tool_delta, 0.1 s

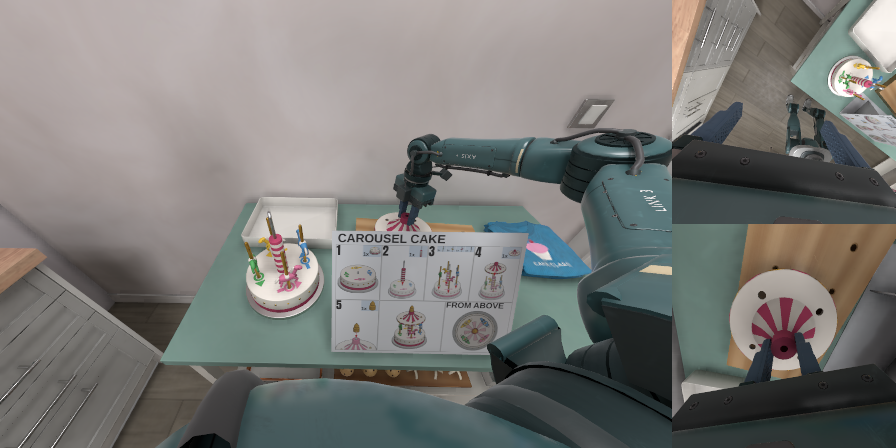R 211 426 520, 0 100 -1, 44 -1 -90, 31. L -453 18 196, 0 100 0, 93 0 37, 110. Base. Head -22 41. Camera 556, 0 66 75, 100 0 0

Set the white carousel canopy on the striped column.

R469498460500500502495 L500500500 B500500500
